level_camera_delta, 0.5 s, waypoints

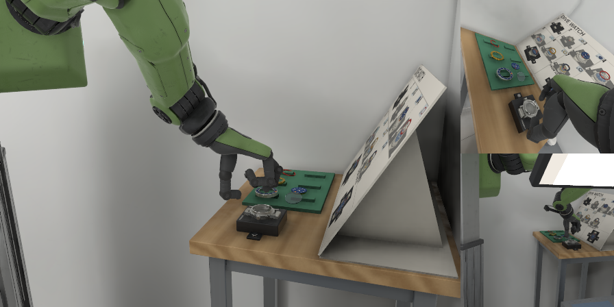R 32 273 680, 12 99 -6, 95 -9 29, 24, tips 17 20 107, 17 74 108, 6 43 74, -10 40 66. Base. Camera 331, -1 27 96, 100 3 0

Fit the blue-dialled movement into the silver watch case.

R500511500501500501501t500500500i500500500m500500500r500500500 B500500500
